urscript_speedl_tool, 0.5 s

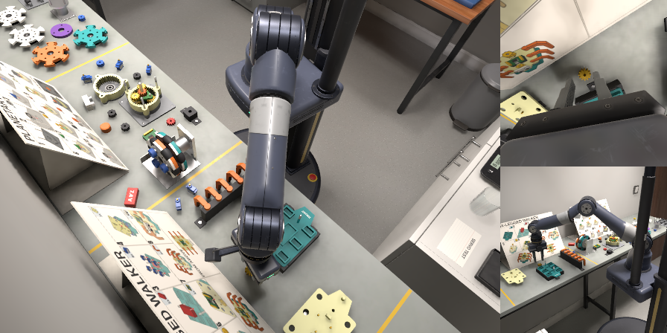R 47 754 218, -1 100 0, -52 0 86, 37. Base. Camera 1669, 5 84 54, 100 -6 0

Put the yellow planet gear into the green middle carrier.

speedl(in_tool([-0.008, 0.004, 0.042, 0.00, 0.00, 0.00]), a=5)
rq_move(169)
set_base([0.000, 0.000, 0.000])
